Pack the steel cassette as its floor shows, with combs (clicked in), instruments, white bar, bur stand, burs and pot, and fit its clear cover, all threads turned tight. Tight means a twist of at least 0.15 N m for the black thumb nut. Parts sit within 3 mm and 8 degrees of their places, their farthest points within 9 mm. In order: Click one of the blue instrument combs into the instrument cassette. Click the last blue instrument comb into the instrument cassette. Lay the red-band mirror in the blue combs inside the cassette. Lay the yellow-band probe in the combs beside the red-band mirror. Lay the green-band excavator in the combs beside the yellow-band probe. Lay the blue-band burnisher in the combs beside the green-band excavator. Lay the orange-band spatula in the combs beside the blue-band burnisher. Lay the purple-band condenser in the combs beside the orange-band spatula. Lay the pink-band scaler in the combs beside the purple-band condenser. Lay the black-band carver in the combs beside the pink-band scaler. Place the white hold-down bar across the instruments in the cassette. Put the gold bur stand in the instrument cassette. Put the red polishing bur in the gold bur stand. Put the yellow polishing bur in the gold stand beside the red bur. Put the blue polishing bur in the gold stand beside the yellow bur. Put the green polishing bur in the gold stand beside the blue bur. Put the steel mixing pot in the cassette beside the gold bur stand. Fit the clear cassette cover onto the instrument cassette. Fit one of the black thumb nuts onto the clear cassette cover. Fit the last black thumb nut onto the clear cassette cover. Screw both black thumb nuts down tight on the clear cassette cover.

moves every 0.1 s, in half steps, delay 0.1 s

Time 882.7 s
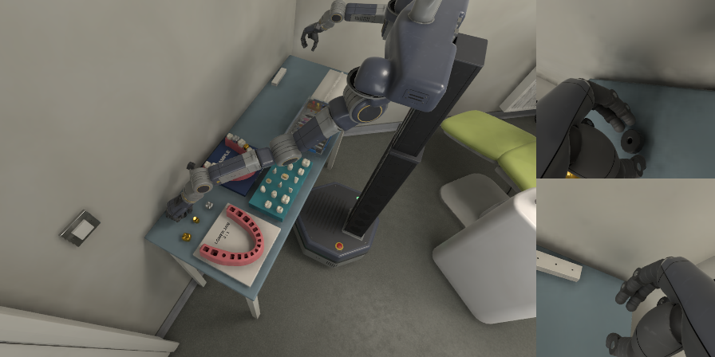C558 R558713585500600500427500569033t515523624i524571625m506571625r490541566l479539559e655659554 L418752371500600500596500529033t515477625i523429626m506430625r490460566l478460559e517690398

R502498499 Lt500494500i500506500m500505500
Li500505500m500505500
Lt500495500i500506500m500505500
Lt500497499i500502499m500501499
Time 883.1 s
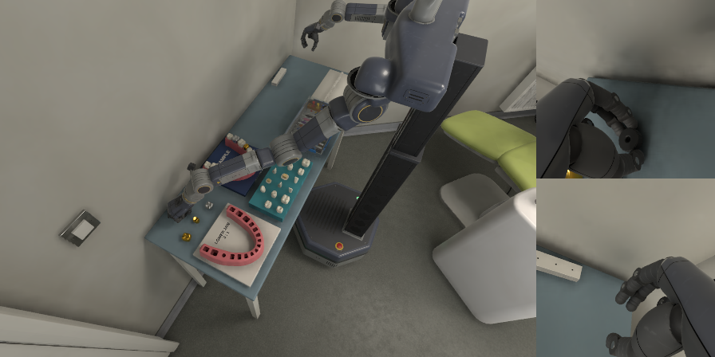C558 R558713585500600500427500569033t515523624i524571625m506571625r490541566l479539559e655659554 L418752371500600500596500529022t515472625i524435626m506435626r490460566l478460559e517690398

L502502499t500492498i500503499m500502499r500500499l501500499
Lt501488496i499505498m500504498r500500497l501500497
hold
L502500499t501489497i499506498m500505498r500500497
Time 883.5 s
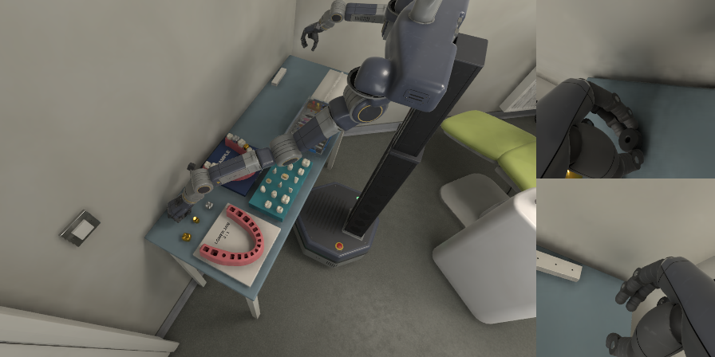C558 R558713585500600500427500569033t515523624i524571625m506571625r490541566l479539559e655659554 L418753371500600500596500529020t515471625i524436626m506436625r490460565l479460558e517690398

L502496499m500506498r500500497l500500498
L502486499l500500498
L502474499r500500497l500499498
L502468499
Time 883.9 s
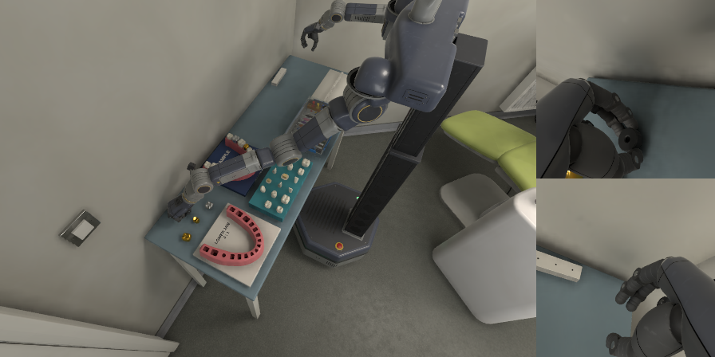C558 R558713585500600500427500569033t515523624i524571625m506571625r490541566l479539559e655659554 L418752371500600500596500529019t515471624i524437625m506436625r490460561l479460555e517690399

L502472499m500505498r500499497l500499498
L502482499
hold
Lr500499498l500499498
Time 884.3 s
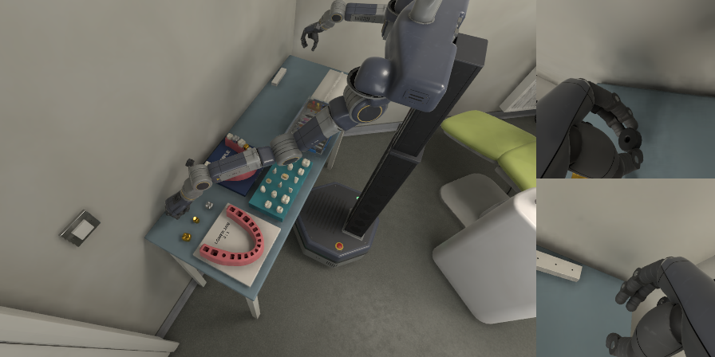C558 R558713585500600500427500569033t515523624i524571625m506571625r490541566l479539559e655659554 L418746371500600500596500529019t515471624i524437625m506436625r490459558l478459553e518690399

hold
L502498499
L502488499r500499499
L502474499
L502452499
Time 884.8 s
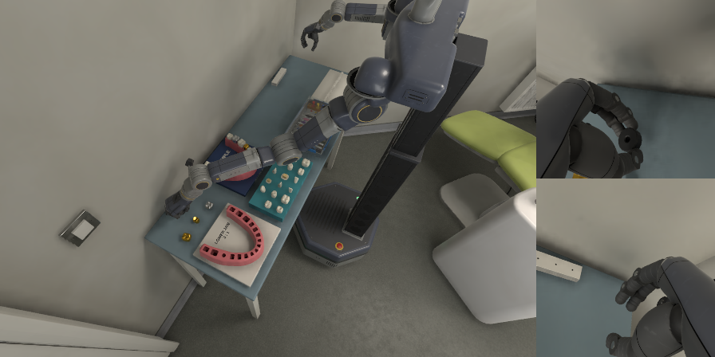C558 R558713585500600500427500569033t515523624i524571625m506571625r490541566l479539559e655659554 L418745371500600500596500529019t515471624i524437625m506436625r490458556l478458551e518690399

L502436499
L502428499
L503430501
L503446501
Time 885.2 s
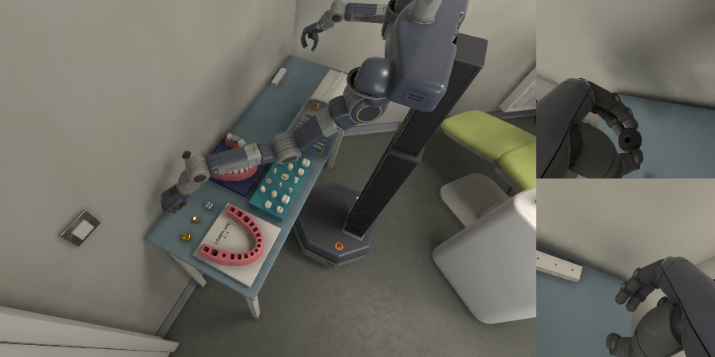C558 R558713585500600500427500569033t515523624i524571625m506571625r490541566l479539559e655659554 L418733371500600500596500529019t515471624i524437625m506436625r490458556l478458551e517689401

L502468499
L501484497
hold
hold
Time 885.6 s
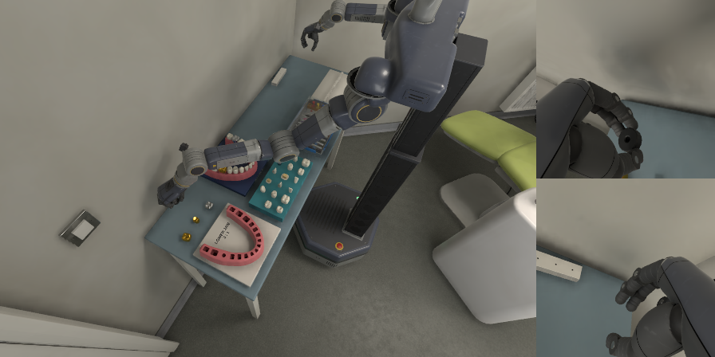C558 R558713585500600500427500569033t515523624i524571625m506571625r490541566l479539559e655659554 L418725371500600500596500529019t515471624i524437625m506436625r490458556l478458551e516688401

hold
B499500500
Lt502489497 B492500500
B480500500
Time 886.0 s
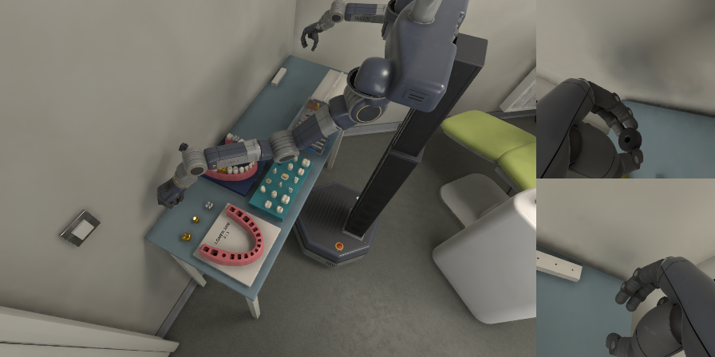C558 R558713585500600500427500569033t515523624i524571625m506571625r490541566l479539559e656659554 L418725371500600500596500529019t515471624i524437625m506436625r490458556l478458551e516688401

B466501500
B454501501
B445501501
B441500501
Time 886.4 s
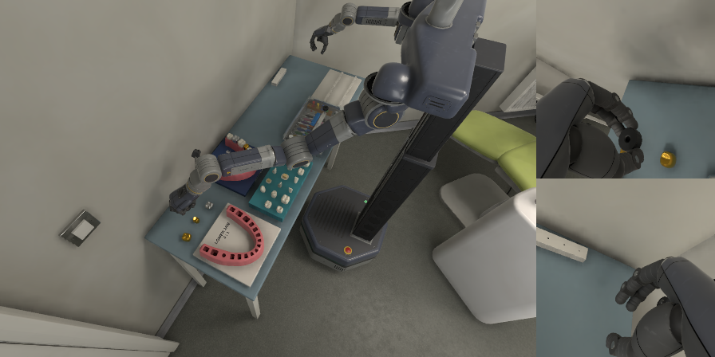C558 R572713577500600500427500569033t515523624i524571625m506571625r490541566l479539559e668659547 L432725363500600500596500529019t516471624i524437625m506436625r490458556l478458551e528688394

B441501500
B444501500
B451501500
B462500501
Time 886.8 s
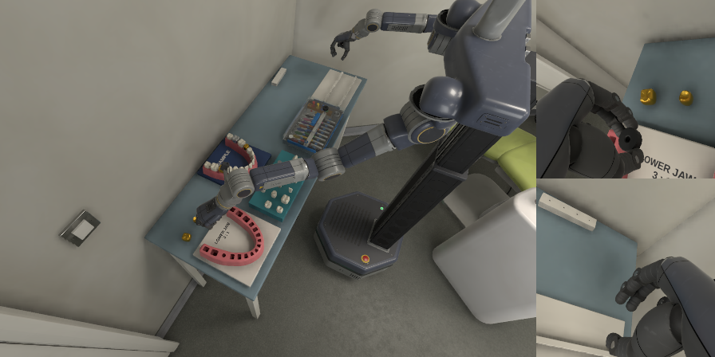C558 R595713564500600500427500568033t515523624i524571625m506571625r490541566l479539559e690659535 L455724350500600500596500529019t516471624i524437625m506436625r490458556l478458551e550688382

B475500500
B489500500
L495504503499500498500
hold
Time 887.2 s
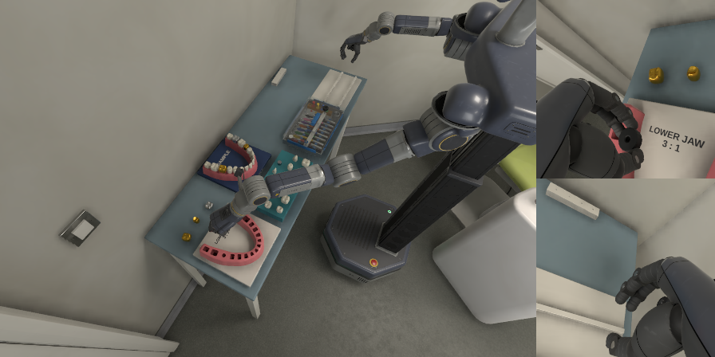C558 R604713559500600501427499568033t515523624i524571625m506571625r490541566l479539559e700659529 L464724345499600500596500529019t516471624i524437625m506436625r490458556l478458551e561688376

hold
hold
hold
hold
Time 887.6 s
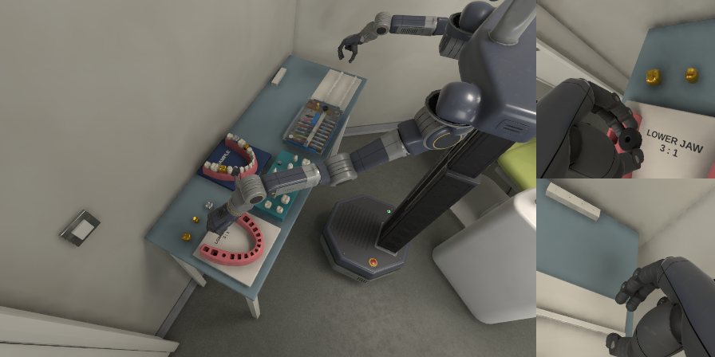C558 R602713560500600500427500568033t515523624i524571625m506571625r490541566l479539559e700659530 L462725346500600500596500529019t516471624i524437625m506436625r490458556l478458551e560688376

hold
hold
hold
R497498488500490500500 L511496509
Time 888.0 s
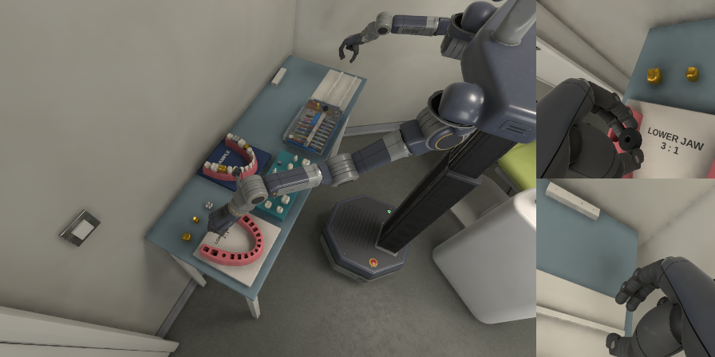C558 R602713560500600500427500568033t515523624i524571625m506571625r490541566l479539559e700659529 L463725346500600500596500529019t516471624i524437625m506436625r490458556l478458551e560688376

R493496476500478500500 L525492522
R484496458500462500500 L540490545
R474498440500444500500 L554488565500498500500
R467500430500432500500 L563486578
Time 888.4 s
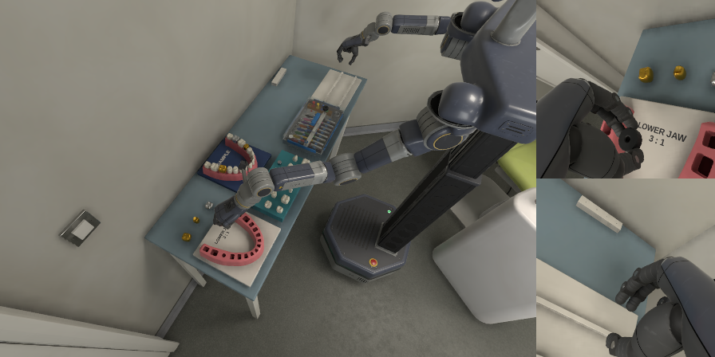C558 R599713553501600500414500550033t515523624i524571625m506571625r490541566l479539559e700657530 L469723353500600500596500529019t516471624i524437625m506436625r490458556l478458551e565692379

R464502425498428501500e473484518 L567486585
R462506422498426501500e465494519 L571490587502498499500
R463510421500426500500e455508519 L571492587
R463516421500426500500e446520517 L571494587501498497500
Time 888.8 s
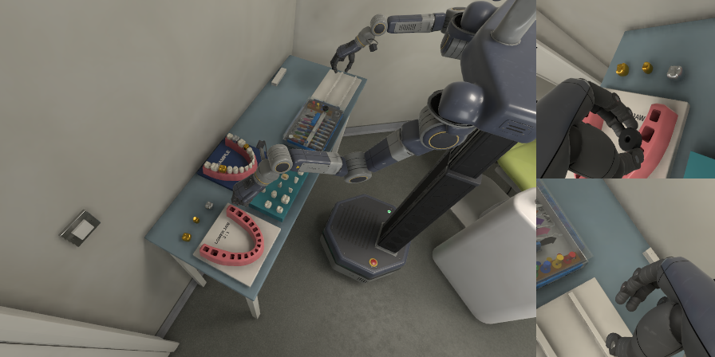C558 R591714537501600500400501498033t515523624i524571625m506571625r490541566l479539559e695654533 L484721372499600500595501531019t516471624i524437625m506436625r490458556l478458551e578700386

R463518421500424500500e435528515 L572496589
R463522421498424501500e427528513 L571498587500498500500
R463526421498426501500e416524511 L571500587500498500500
R463530421501426502500e405524506 L571504587502498499500
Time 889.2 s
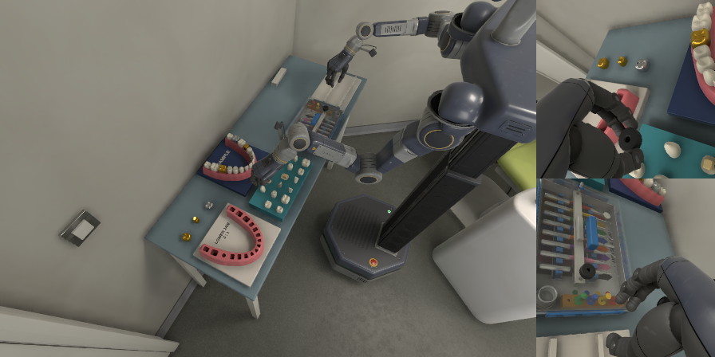C558 R583719520501600500417500444033t515523624i524571625m506571625r490541566l479539559e681659537 L499720391499600499595501532019t516471624i524437625m506436625r490458556l478458551e591706389

R465532423501426502500e401524500 L571506587
R469536432500434500500e405520494 L571508587501498497500
R475536445500446500500e417518488 L570508586
R484530462501466502500e444512489 L570510586500498500500
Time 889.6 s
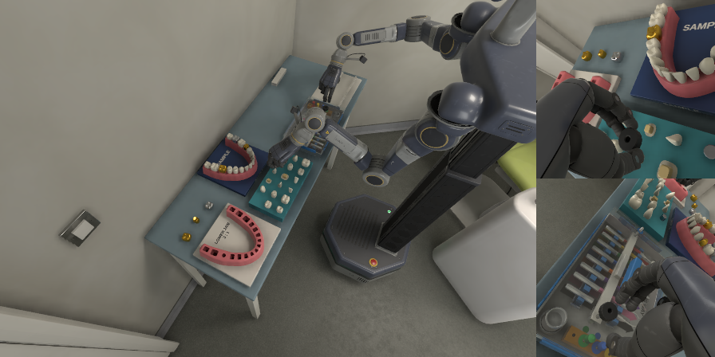C558 R575727504501600500456500410033t515523624i524571625m506571625r490541566l479539559e661664537 L515721411500600500594500534019t516471624i524437625m506436625r490458556l478458551e600709389

R493520478501482502500 L571510587
L573512586
R501500497 L570512586502498499500
R500500500500500500500 L568516587
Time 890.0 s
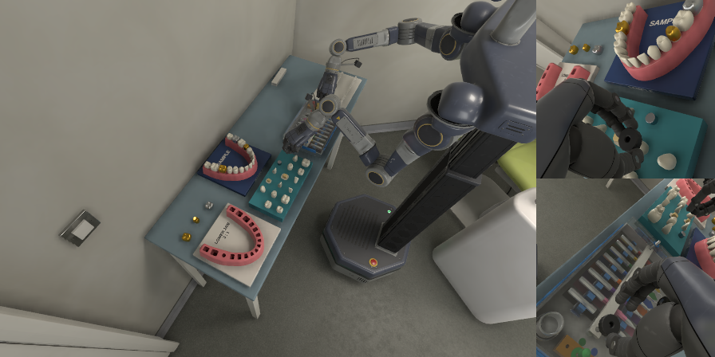C558 R573731500500600500468500405033t515523624i524571625m506571625r490541566l479539559e653666535 L530724430499600500594501535019t516471624i524437625m506436625r490458556l478458551e605709389

L565522582
L557530570499498498500
L546532554
L530528533
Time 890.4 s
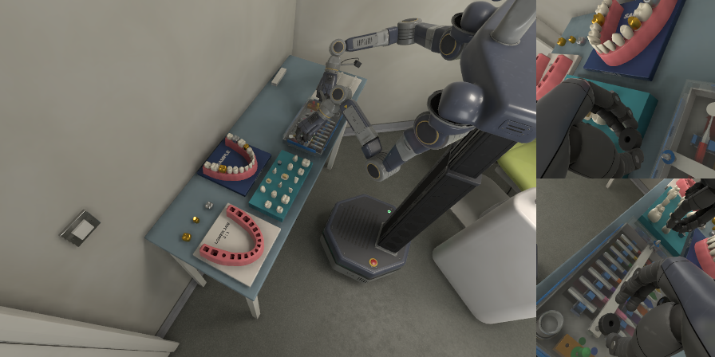C558 R573731500500600500468500405033t515523624i524571625m506571625r490541566l479539559e653666535 L543730448500600499593501536019t516471624i524437625m506436625r490458556l478458551e605708393

L516520516
L505510504
L502502499
hold
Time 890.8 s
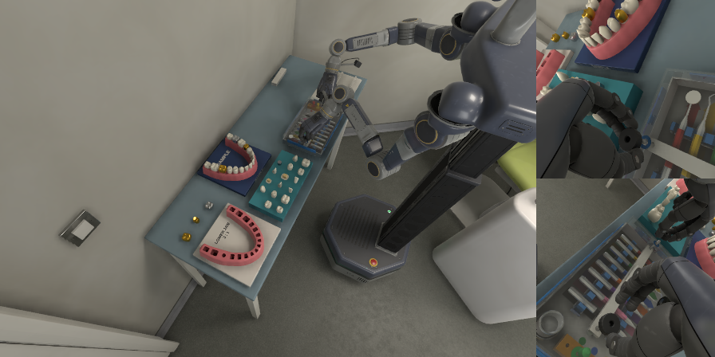C558 R573731500500600500468500405033t515523624i524571625m506571625r490541566l479539559e653666535 L546734451500600499593500536019t516471624i524437625m506436625r490458556l478458551e606708395

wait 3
R502496496 Lt500489498m500506498
hold
R501498497
hold
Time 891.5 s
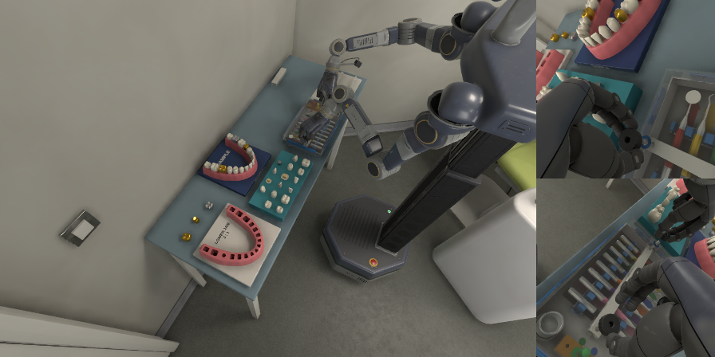C558 R573730500500600500468500405033t515523624i524571625m506571625r490541566l479539559e653666535 L546734451500600500593500536020t515471625i524437625m506436625r490458556l478458551e606708395

hold
R501506497 L497504499
R501514497 L497510502503500501500
R499522498 L498514501
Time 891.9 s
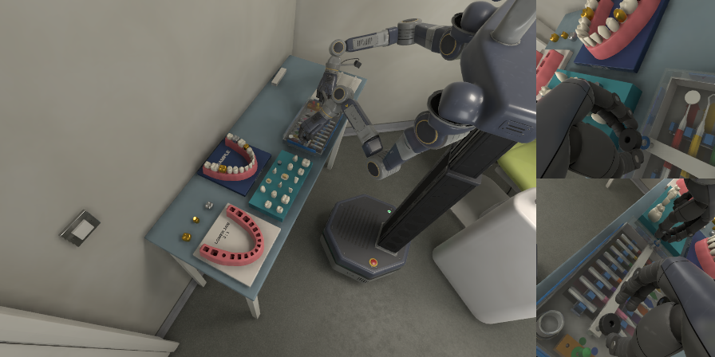C558 R573732500500600500468500405033t515523624i524571625m506571625r490541566l479539559e653666535 L546734452500600500593500536019t515471625i524437625m506436625r490458556l478458551e606708395

R499526498 L499516498
R501522497 L499514498
R501516497 L501510497
L501504497
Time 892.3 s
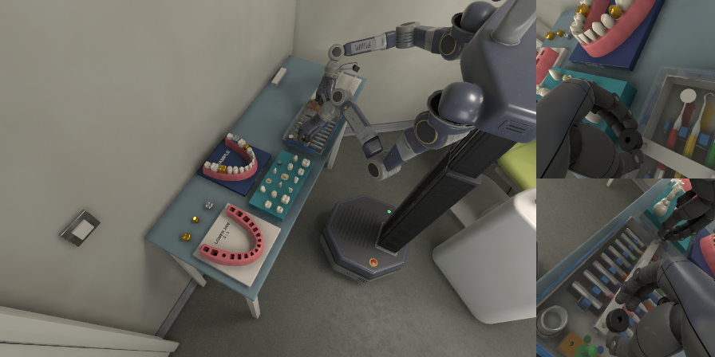C558 R573737501500600500468500405033t515523624i524571625m506571625r490541566l479539559e652669534 L546738452500600500593500536019t515471625i524437625m506437625r490458556l478458551e606708394

L501502497
hold
R501500497t500506500i500496500m500495500
hold
Ri500496500m500495500
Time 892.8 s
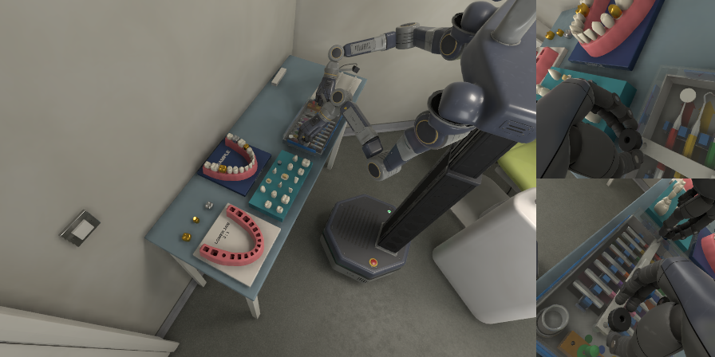C558 R573738500500600500468500405028t515526625i524569625m506568625r490541566l479539559e652670533 L546738452500600501593500536019t515471625i524437625m506437625r490458556l478458551e606708394

Rt500503500i500496500m500496500 Lt502488497
Rt501504499i500499500m500499499
Rt501508498i500498500m500498499r500500497l500500498
Ri499499499
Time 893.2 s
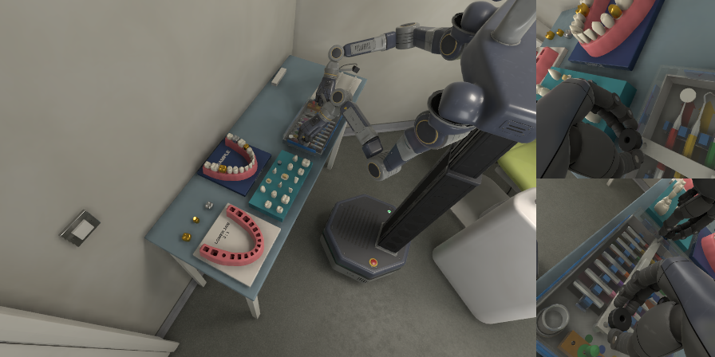C558 R573738501500600500468500405022t515528625i524565625m506565625r490541565l479539559e652670533 L546738452500600501593500536019t515471625i524437625m506437625r490458556l478458551e606708394

Rt501509498i499496499m500496499r500500497l501500497
Rr500500497
Rt501509498m500496499l501501498
Rr500500497l500500498
Rt501510498l500500498
Rr500501497l500500498 Li499504500
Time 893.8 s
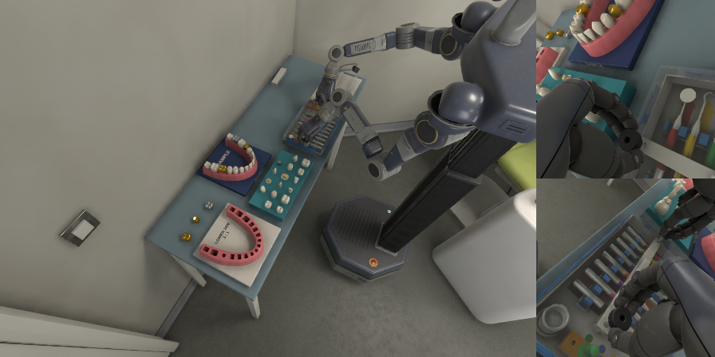C558 R573738501500600500468500405020t515529624i523564625m506563625r490541560l479540555e652670533 L546738452500600501593500536019t515471625i524437625m506437625r490458556l478458551e606708394

R501498497498510501500t501515496i500494499m500495498l500501498 L501502497500508500500t503483495i499506499m499508497
R501498497498524501500m500494498r500501498l500501498e521500503 L501502497500524500500t503481494i499508498m499509496
R501500497500544500500i499494498r500501498 L501502497500546500500
R501500497502570499500t502513496i499495498l500501499 L501502497500570500500
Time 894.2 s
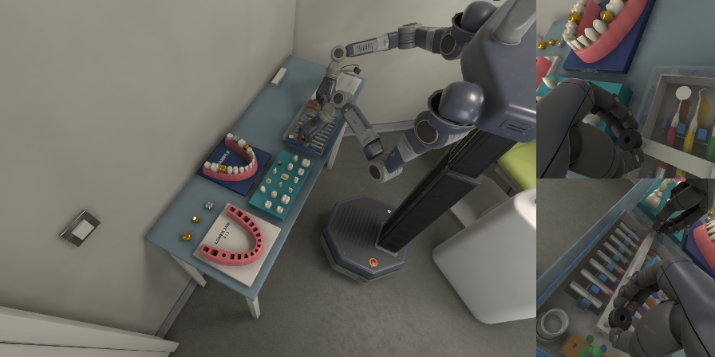C558 R573738501500600500456500410019t514530624i524564625m507563625r490542557l478541552e654670533 L546738452500600500597500524018t516470625i524437626m505437625r490458556l478458551e607709392

R502500496502584499500t502510498i499497499m500496499r500501499l500501499e562498506 L501502497500584500500t501482494
R502500496500582500500t502509498e552506499 L501502497500584500500
R502500496500576500500t503510497e546528483 L501502497500578500500
R502500496500576500500 L501502497503576501500
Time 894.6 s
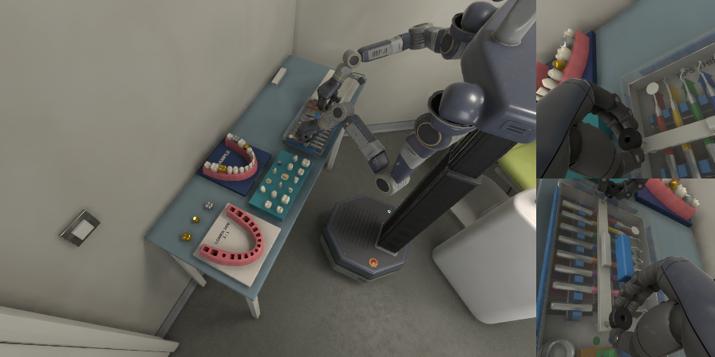C558 R573738501500600500413500450019t513530624i524564625m507564625r490542556l478542551e666671534 L546738452501600500594499466018t517471625i524437626m505437625r490458556l478458551e611711381

R501500494500576500500t503508498m499496499 L501502497503578501500
R501500494500578500500t503509498m499495498 L501502497500580500500
R499500496500586500500t504511498i499495499m500494498 L501502497500586500500
R499500496502594499500t504512497 L501502497502594499500t500481494m500507497
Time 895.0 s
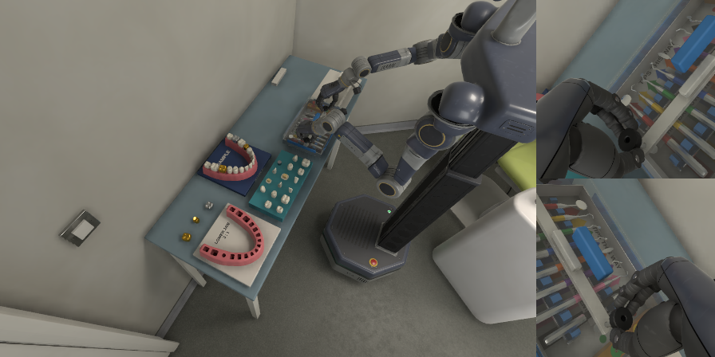C558 R573738500499600500400499506019t513530624i523564625m506564625r490542556l478542551e674683525 L546738452501600499559499419018t517471625i524437625m505438624r490458556l478458551e612711378

R499500496502600499500 L499502498502600499500
R499500496502602499500t504511497i500496499m500496498e443568405 L499502498502602499500
R499500496499600498500t504509498i500497499 L499502498503600501500
R499502496499596498500t504507499i500498500m500497499e415520456 L499502498501596502500
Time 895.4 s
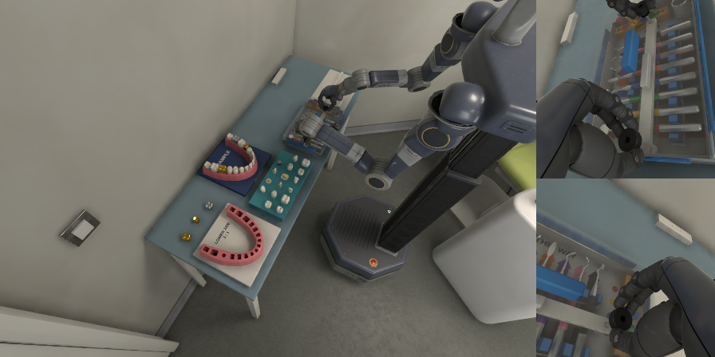C558 R573738500499600500431500572019t513529624i524564625m506564625r490542556l478542551e668702504 L545738452501600499489500401018t516471625i524437625m505438624r490458556l478458551e602709386

R501502494502580499500i500499499r500500501l501500501 L499500498500580500500
R501500494502558499500t504506499m500498499 L499500498502558499500t500484495i499507498m500506498
R502500496501520497500t502502499i500499499m500499499l500500501 L499498498500520500500t500493498i499503499m500503499
R502498496501480497500t500499500i500500501m500500499r500500499l499500499 L500494500500482500500t500501500i500499500m500499500
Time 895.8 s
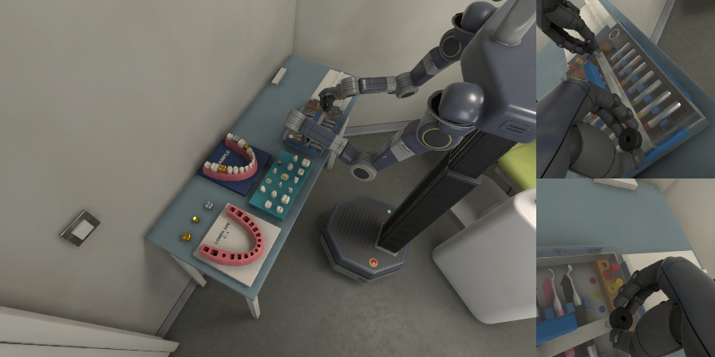C558 R572738500499600500476500597020t513530625i524565625m506565625r490542557l479542552e654704497 L545738452500600500442500418019t517471625i524437626m505437625r490458556l478458551e589704392

R502498496501442497500t500498500i500501500m500501500e550502510 L502494499500444500500t500502500i500499500m500498500
R503498498501416497500t500497500i500503500m500503500l500500499e573496518 L502496499500416500500t500503500i500497500m500497500
R503498498500402500500t500496500i500504500m500503500e579482538 L503498498500402500500t500504500i500496500m500496500
R503500498500396500500t501496500i500504500m500504500r500499504l501500501 L503500498499398503500t499504500i500495500m500496500r500500503l500501503
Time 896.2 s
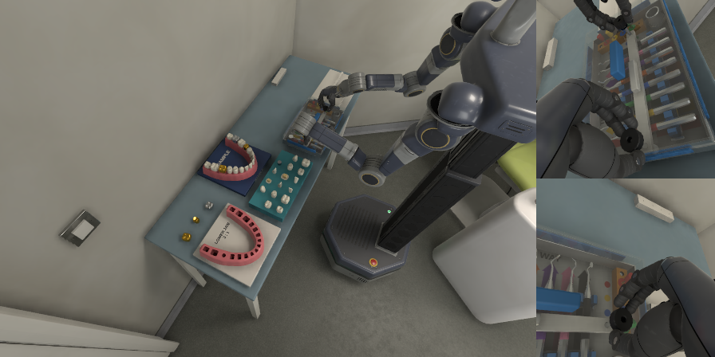C558 R572737500500600500434500575025t513527624i524567625m506567625r490542556l477542551e663704499 L545737452501600499486500401025t516474625i524434626m506434625r490458556l478458551e597708388

R504502499500396500500m500502500l501497503e551436593 L502500499499398503500t499502500r500501504
R504502502500402500500t502499500r500497504l501499504 L502498499500402500500m501498500r500503504l501502506
R502502503499410498500r500499505l501498504 L500498500502408499500r500501505l500501503
R501500502499414498500l500499505 L501500502501414502500l500500503
